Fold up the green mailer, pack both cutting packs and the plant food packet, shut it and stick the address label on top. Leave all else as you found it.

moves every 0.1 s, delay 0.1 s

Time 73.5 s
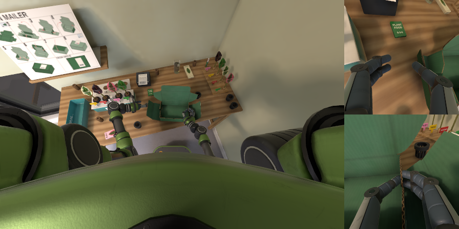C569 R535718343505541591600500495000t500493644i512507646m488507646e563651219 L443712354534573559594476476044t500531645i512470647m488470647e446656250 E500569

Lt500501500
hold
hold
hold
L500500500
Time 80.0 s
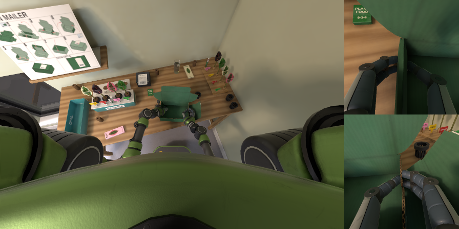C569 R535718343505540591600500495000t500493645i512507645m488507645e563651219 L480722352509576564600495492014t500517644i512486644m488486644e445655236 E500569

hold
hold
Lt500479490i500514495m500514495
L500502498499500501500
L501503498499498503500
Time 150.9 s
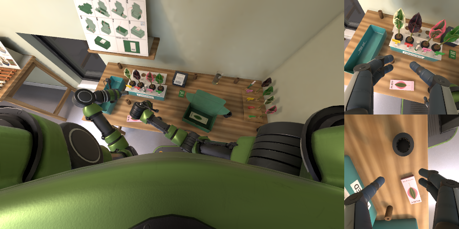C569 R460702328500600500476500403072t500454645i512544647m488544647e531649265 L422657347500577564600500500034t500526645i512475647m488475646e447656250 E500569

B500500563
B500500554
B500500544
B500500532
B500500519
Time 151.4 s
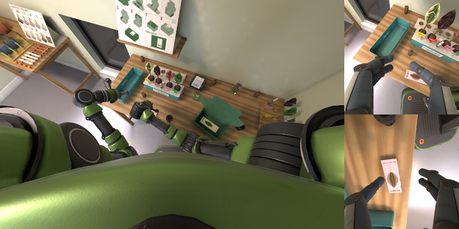C569 R460702328500600500476500403072t500454645i512544647m488544647e530649265 L422657347500577564600500500034t500526645i512475647m488475646e447656249 E500569

hold
hold
hold
hold
hold
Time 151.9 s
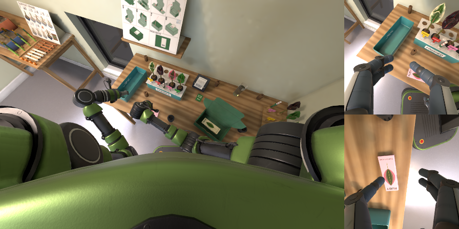C569 R460702328500600500476500403072t500454645i512544647m488544647e529650265 L422657347500577564600500500034t500526645i512475647m488475646e446656248 E500569

R499499507
R497499517
R495499529
R493499535500499500500
R494499533
R495499527
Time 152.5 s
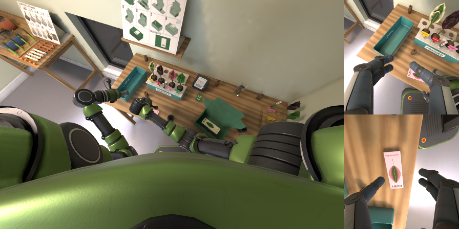C569 R458702336500600500476500403072t500454645i512544647m488544647e526647270 L422657347500577564600500501034t500526645i512475647m488475646e447656249 E500569

R498499516
R499499507
hold
hold
hold
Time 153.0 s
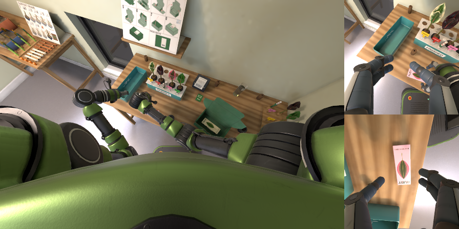C569 R457702343500600500477500403072t500454645i512544647m488544647e522644274 L422657347500577564600500501034t500526645i512475647m488475646e447656248 E500569

R499511498
R498523498500501500500
R497537497
R497544497
R498544497
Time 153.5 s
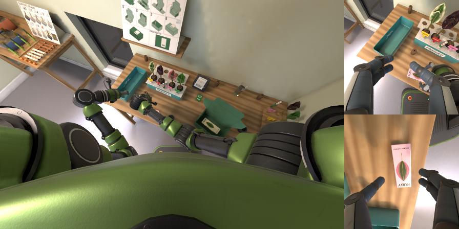C569 R456708343500600500476500403072t500454645i512544647m488544647e521644275 L422657347500577564600500501034t500526645i512475647m488475646e447656248 E500569

R499539497
R500529498
R500521498
R501513499
R501507499
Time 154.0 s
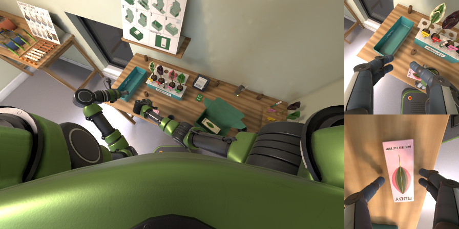C569 R455724342500600500476500403072t500454645i512544647m488544647e518642277 L422657347500577564600500501034t500526645i512475647m488475646e447656248 E500569

hold
hold
hold
Rt500505500i500495500m500495500
hold
Rt500505500i500495500
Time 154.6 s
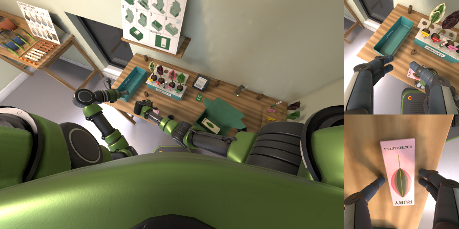C569 R455725342500600500476500403069t500456645i512543647m488543647e517641277 L422657347500577564600500501034t500526645i512475647m488475646e447656248 E500569

Rt500505500i500495500m500495500
Rt500505500i500495500m500495500
Rt500505500i500495500m500495500
Rt500505500i500495500m500495500
Rt500505500i500495500m500495500
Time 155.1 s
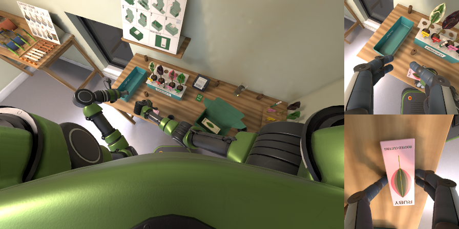C569 R455725342500600500476500403056t500463645i512536647m488537647e517641277 L422657347500577564600500501034t500526645i512475647m488475646e447656248 E500569

Rt500505500i500495500m500495500
Rt500499500i500500499m500495500
Rt500502500i500498500m500499500
Rt500506499i500496499m500497499
Rt500510498i500493499m500495499
Rt500510498m500494499
Ri500492499m500493499
Rm500492499
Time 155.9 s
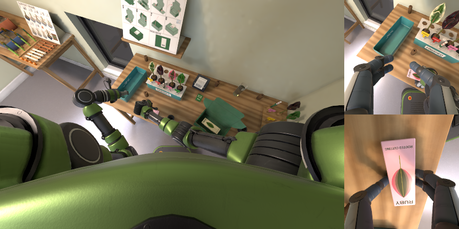C569 R455725342500600500476500403050t500467645i512534646m488534647e517641277 L422657347500577564600500501034t500526645i512475647m488475646e447656248 E500569

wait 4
R500497500
R501493500
R501486500
R501478499
R501469499
R501462498
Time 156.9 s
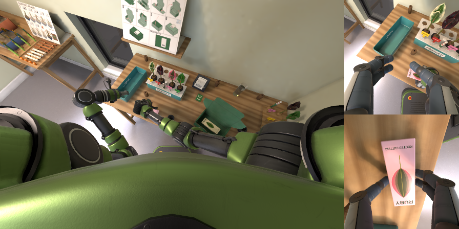C569 R455722342500600500476500403049t500467645i512534647m488534647e518642276 L422657347500577564600500500034t500526645i512475647m488475646e447656248 E500569

R510463496500499500500
R526470491500497500500
R544478486500494500500
R557482482500491500500
R564482481500490500500
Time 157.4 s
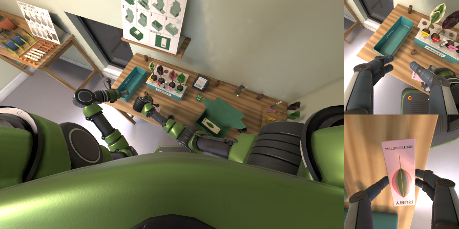C569 R462709340500600500479500402049t500467645i512534647m488534647e527647271 L422657347500577564600500500034t500526645i512475647m488475646e447656248 E500569

R566482480500490500500
R567482480500490500500
R566482479500490499500
R560483481500490499500
R550486484500492499500
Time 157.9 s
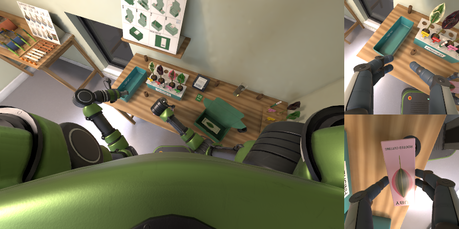C569 R488701333500600500493500400049t500467645i512534647m488534647e550655256 L421657347500577564600500500034t500526645i512475647m488475646e446656248 E500569

R534490489500495500500
R519495494
R507498497500499500500
hold
hold
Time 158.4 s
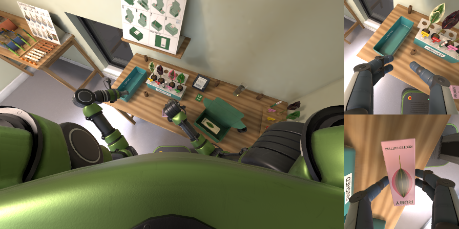C569 R502698329500600500501500400049t500467645i512534647m488534647e559656247 L421657347500577564600500501034t500526645i512475647m488475646e446656249 E500569

hold
hold
B500500494
B500500483
B500500470
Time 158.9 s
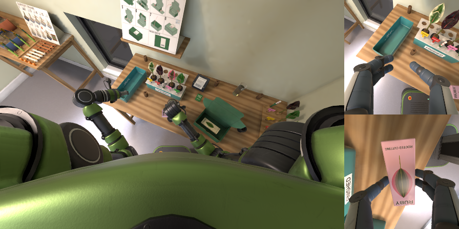C569 R502698329500600500501500400049t500467645i512534647m488534647e559656247 L421657347500577564600500500034t500526645i512475647m488475646e446656248 E500569

B501500459
B501499448
B501499438
B501499430
B501500425
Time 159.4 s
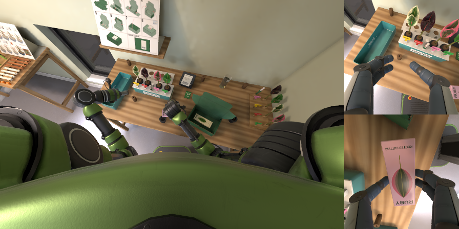C569 R502698329500600500501500400049t500467645i512534647m488534647e558656248 L422657347500577564600500500034t500526645i512475647m488475646e446656247 E500569

B501499421
B501499419
B501499419
B501500421
B501500426
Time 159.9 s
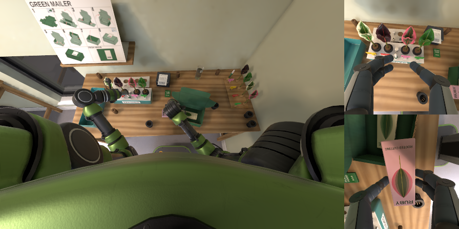C569 R502698328500600500501500400049t500467645i512534647m488534647e558656248 L421657347500577564600500501034t500526645i512475647m488475646e446656247 E500569

B501499432
B500499440
B500499449
B500500460
B501500472
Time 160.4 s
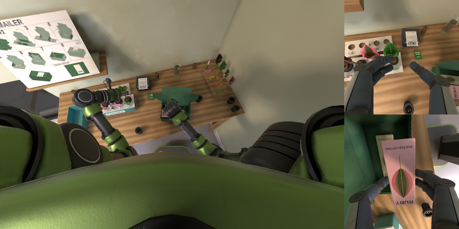C569 R502698328500600500501500400049t500467645i512534647m488534647e558656248 L421657347499577564600500501034t500526645i512475647m488475646e446656248 E500569

B500500485
hold
hold
hold
hold
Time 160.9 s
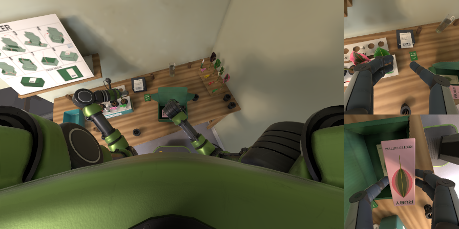C569 R502698329500600500501500400049t500467645i512534647m488534647e559656247 L421657347500577564600500501034t500526645i512475647m488475646e446656249 E500569

hold
R498499513500499500500
R495499527
R493499536500498500500
R494500535500498500500
R496499524
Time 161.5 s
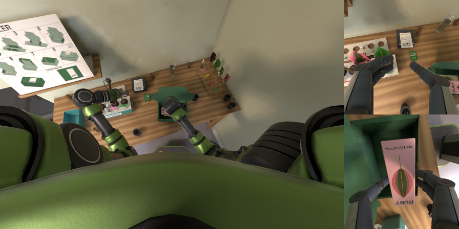C569 R500698335500600500502500400049t500467645i512534647m488534647e555655252 L421657347500577564600500501034t500526645i512475647m488475646e446656249 E500569

hold
hold
hold
hold
hold
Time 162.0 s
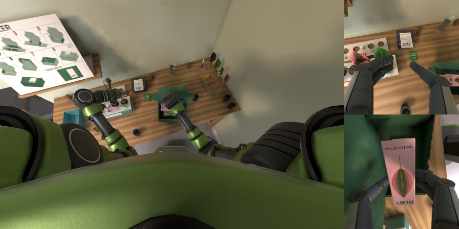C569 R499698341500600500503500400049t500467645i512534647m488534647e552655256 L421657347500577564600500500034t500526645i512475647m488475646e446656248 E500569

R504507499 L509498513499498501500t500509500i500491500m500491500
R508515498500501500500 L519497527496497501500t500517500i500483500m500483500
R512524496 L530503545487495500500
R512529496500502500500 L536513554479493498500
R510533497 L536531554474492498500t500504500
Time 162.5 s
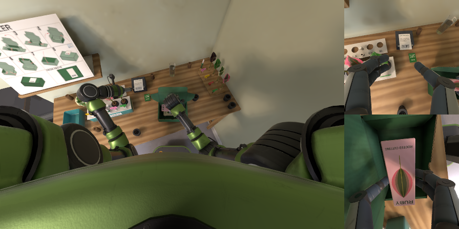C569 R501702341500600500503500400049t500467645i512534647m488534647e553655255 L426657354497580560600501503060t500539645i512462647m488462647e444655254 E500569

R506534498 L531548547474492497500
R504532498 L525562537475492497500
R502527498 L521569530476492497500
R501521498 L519572527477492496500
R500516499 L517572526478492496500
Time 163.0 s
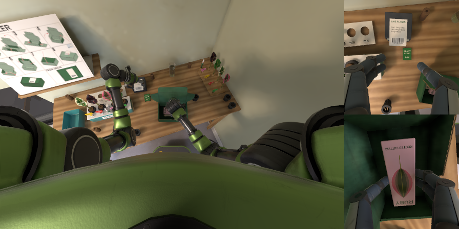C569 R504715340500600500501500400049t500467645i512534647m488534647e554655252 L438677373496596527599500515068t500543645i512458647m488458646e441651275 E500569

R500511500 L514562523481493496500
R500507500 L511549517485494497500
L507529509
hold
L501503499
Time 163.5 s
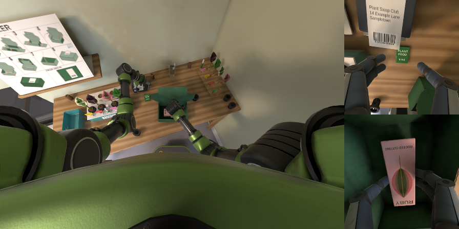C569 R504720340500600500501500400049t500467645i512534647m488534647e554655252 L444701381499600500597500524068t500543645i512458647m488458646e440644291 E500569

hold
hold
hold
hold
hold
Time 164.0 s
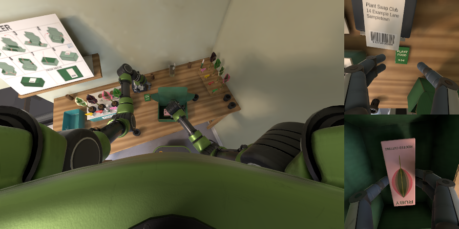C569 R504720340500600500501500400049t500467645i512534647m488534647e554655253 L444702382500600500597500525068t500543645i512458647m488458646e440644292 E500569

L500499500
hold
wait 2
Rt500506499i500494499m500495499 L502511495
Rt500502500i500498500m500498500 L504523491500499500500
Rt500499500i500501500m500501500 L506537487
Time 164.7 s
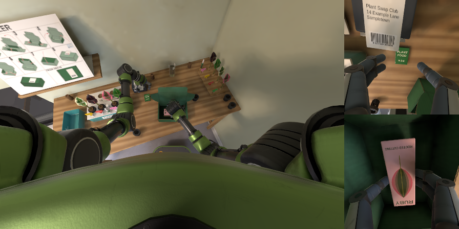C569 R504720340500600500501500400049t500467645i512534647m488534647e554655253 L444703382500600500597500525068t500543645i512458647m488458646e440644292 E500569

Rt500498500i500502500m500502500 L506543487500498500500
R501497499t500497500i500504500m500504500 L505544489
R501493499t500496500i500504500m500504500 L503540492
R501483499t500491500i500508500m500508500 L502530496
R500473499 L501521498
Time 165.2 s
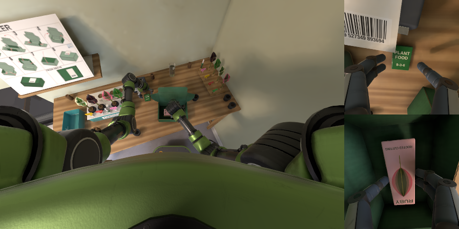C569 R504719340500600500501500400056t500463645i512537647m488537647e554655253 L446720378500600500596500526068t500543645i512458647m488458646e441645290 E500569

R500461499 L501512499
R500453499i500502500m500502500 L500507499
R500449499
R500450499
R500465499
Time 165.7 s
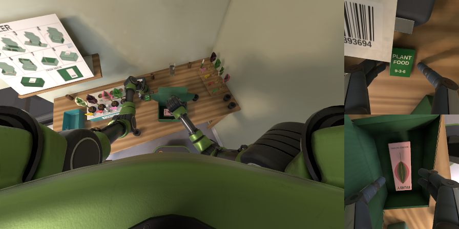C569 R504704340500600500501500400070t500456645i512543647m488543647e554655252 L446725378500600500596500527068t500543645i512458647m488458646e441644291 E500569

R500481500
hold
hold
hold
R501485499500501501500t500504500i500496500m500496500 Lt500496500i500504500m500504500
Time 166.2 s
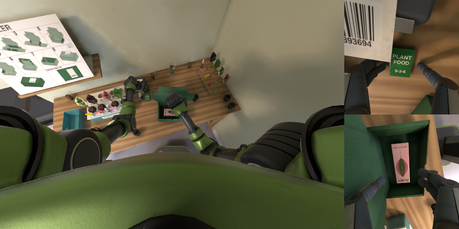C569 R504695340500600500501500400070t500456645i512543647m488543647e553655254 L446725378499600500596501527068t500543645i512458647m488458646e441644291 E500569

R501469499500502501500t500512500i500488500m500488500 Lt500495500i500505500m500505500
R501448500500503502500t500512500
R500436500500504503500t500512500i500488500m500488500 Lt500495500i500505500m500505500
R500428500500504503500t500502500i500498500m500498500 Lt500495500i500505500m500505500
R501426499501505504500t500505499i500496499m500496499 Lt500495500i500505500m500505500
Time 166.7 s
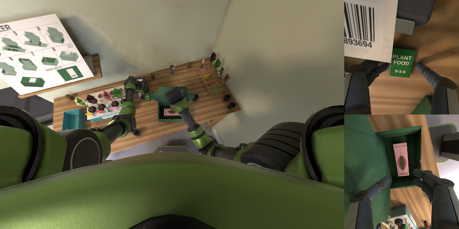C569 R504679341497600500498500400045t500468645i512531647m488531647e552655256 L446725378500600500596500527060t500538645i512461646m488462646e441644291 E500569

R503425499502505504500t500501500i500499500m500499500 Lt500495500i500505500m500505500
R506427501503505505500t500504499i500496499m500496499 Lt500495500i500505500m500505500
R519434507504504505500t500502500i500497500m500497500 L501497498t500495500i500505500m500505500
R533444514504504505500i500499500m500499500 L501492498t500495500i500505500m500505500
R550462522502505504500t500504500i500497500m500497500 L501483499t500499500i500505500m500501500
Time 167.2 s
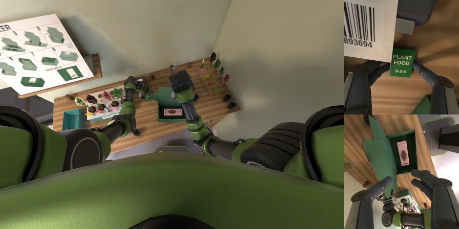C569 R507649342491599505491504400039t500471645i512528646m488528646e545653267 L446725378500600500596500527048t500533645i512467646m488468646e441644291 E500569

R560479527501505503500t500500501i500499500m500499500 L501473499t500501500i500505500m500499500
R566494530498505502500t500503500i500497500m500497500 L501464499t500497500i500501500m500502500
R566504530497505501500t500501500i500499500m500499500 L500461499t500492498i500503499m500505499
R560520528496505501500t500500501 L500469499t500489498i500505499m500508499
R550537523496505501500t500499500 Lm500507499
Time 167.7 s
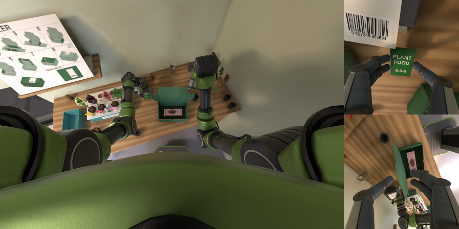C569 R531642354487599504484502401034t500474645i512526646m488526646e549651276 L446713378500600500596500527046t500531645i512468647m488468647e441646288 E500569

R534554515498505502500 Li500507499m500508499
R518563507499505502500
R507559501501504502500
R502548499501503502500
R500529498
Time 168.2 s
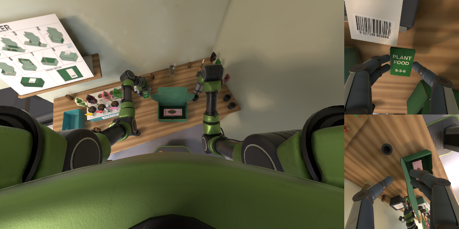C569 R542664359484599502477498403035t500473645i512526646m488526646e555653268 L446711377500600500596500527045t500531645i512468647m488468647e441646287 E500569

R500514499
hold
hold
hold
hold
hold
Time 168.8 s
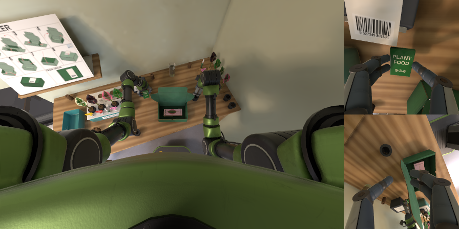C569 R542670359483599503476499403035t500473645i512526646m488526646e556654264 L446711377500600500596500526045t500531645i512468647m488468647e441646287 E500569

hold
hold
R500500499
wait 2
L498494485500499500500
L495489470501497500500
L493483451501495500500
L493479439501493499500
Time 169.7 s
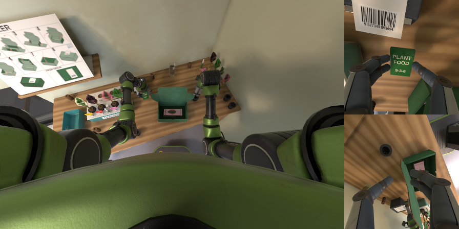C569 R542670359483599503476499403035t500473645i512526646m488526646e556654263 L445709372500600500596500528045t500531645i512468647m488468647e441648283 E500569

L498477431501493499500
L506477429501493499500
L516478430501493500500
L525480434501493500500
L538482442501493500500
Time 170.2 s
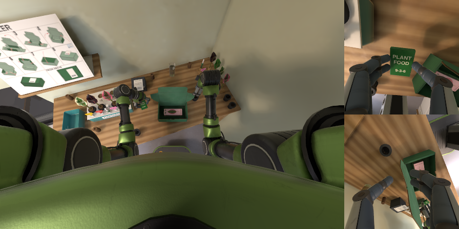C569 R542670359483599503476499403035t500473645i512526646m488526646e556654264 L447700345500600503593498538045t500531645i512468647m488468647e446655255 E500569

L549485452501493500500
L560489470501493500500
L568493486501493500500
L572496498501493499500
L574498504501494499500
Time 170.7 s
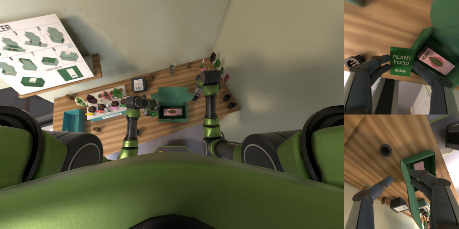C569 R542670360483599503476499403035t500473645i512526646m488526646e556654265 L469695330499600505588499547045t500531645i512468647m488468647e446655235 E500569

L574501508501496499500
L572507510
L561524515
L547540518
L528547516
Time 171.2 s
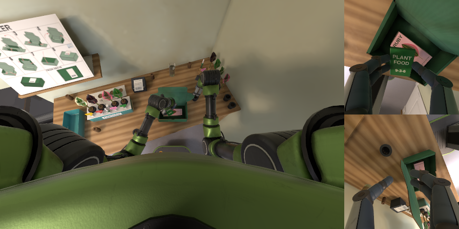C569 R542670360483599503476499403035t500473645i512526646m488526646e556654264 L498699334499600505586498551045t500531645i512468647m488468647e445656244 E500569

L514544512
L504534506
L501524502
L500515500
L500509499
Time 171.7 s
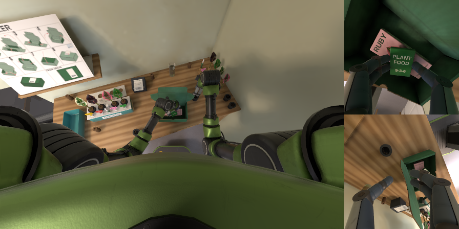C569 R542670359483599503476499403035t500473645i512526646m488526646e556654264 L503714338500600505586498551045t500531645i512468647m488468647e448655250 E500569

hold
L499502499
hold
hold
L499500499t500496499i500504499m500504499
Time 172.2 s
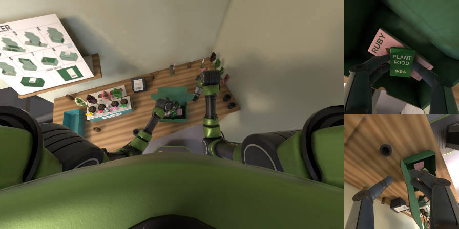C569 R542670360483599503476499403035t500473645i512526646m488526646e556654264 L503716339500600505586497551045t500531645i512468647m488469647e448656250 E500569

Lt500499500i500499500m500500501
L500499499t500501500i500498500m500498500
L500498499t500502500i500497500m500497500
L500496499t500504500i500496500m500496500
L500492499t500507500i500495500m500495500
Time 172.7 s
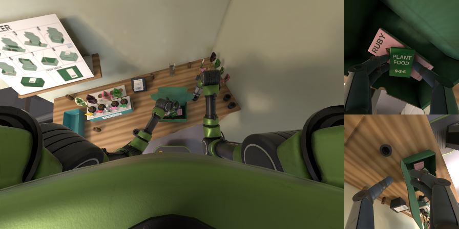C569 R542670360483599503476499403035t500473645i512526646m488526646e556654264 L503716338500600505586498551050t500533645i512466647m488466647e448656250 E500569

L500482498i500496500
L500471496t500504500
L498460493
L497455492
L497464494
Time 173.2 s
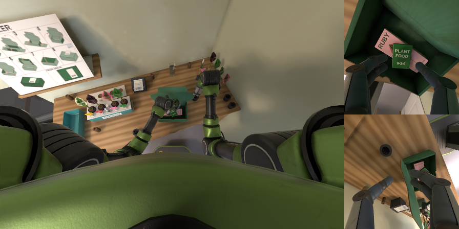C569 R542670359483599503476499403035t500473645i512526646m488526646e556654264 L503706337500600506586497551060t500539645i512462646m488462647e448656249 E500569

L498480496
hold
hold
hold
L497497500501510499500t500496500i500504500m500504500
L494495500502522498500t500488500i500512500m500512500
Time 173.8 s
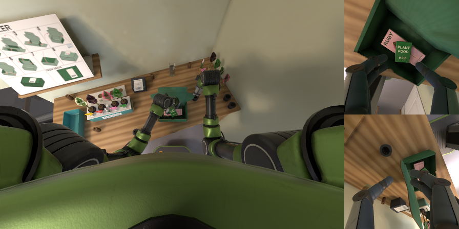C569 R542670360483599503476499403035t500473645i512526646m488526646e556654264 L502699336500600505586497551060t500539645i512462646m488462647e448656248 E500569

L489491501505537497500t500497500i500502500m500503500
L487490501510546497500t500498500i500502500m500503500
L486489501517550497500t500495500i500505500m500505500
L486490500524549496500t500495499i500504499m500505499
L486490500530546498500t500498500i500503500m500504500
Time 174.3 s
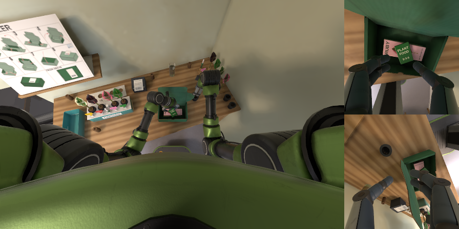C569 R542670359483599503476499403035t500473645i512526646m488526646e556654264 L499696337507599514600492504047t500533645i512468647m488468647e447656248 E500569

L486491499534544500500t500499500i500501500m500502500
L487490499535543505500t500496500i500503500m500504500
L487490500533543511500t500499500i500501500m500501500
L487489501530543519500t500496499i500504499m500504499
L486489502527542525500t500500501i500501500m500500499
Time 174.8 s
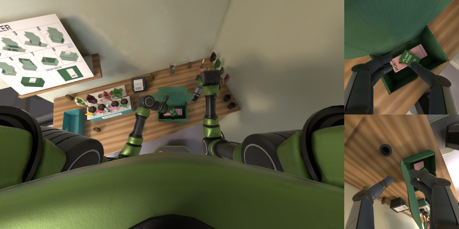C569 R542670360483599503476499403035t500473645i512526646m488526646e556654265 L493692338524585546581509442037t500527645i512473646m488474647e445655239 E500569

L487489502524541530500m500499500
L487488502522540533500t500501501m500499501
L487488501520539535500
L486488501518538537500
L486488501517537538500
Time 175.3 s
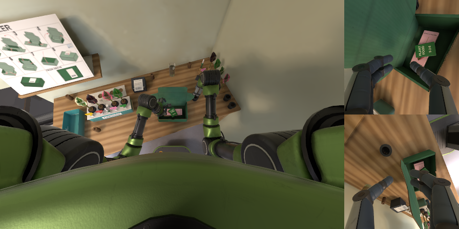C569 R542670360483599503476499403035t500473645i512526646m488526646e556654264 L487687339523576561523557421036t500527646i512473646m488474647e444655239 E500569

L486488502516537539500
L486488502516537539500
L486488502515537539500
L485489501514538539500
L485488502513538539500
